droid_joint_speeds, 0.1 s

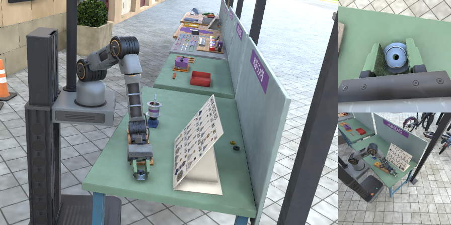R joints 55 51 112 -144 38 -12, 310 -474 885, 11 -78 -61, -99 -14 0, 39. Torso joints 578. Base. Camera 227 -1645 1617, 13 92 -37, 99 -10 11

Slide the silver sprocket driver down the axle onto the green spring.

[-0.18, -0.36, 0.33, 0.25, 0.00, -0.10, 0.65, 0.000, 0.000, 0.000, 0.00]
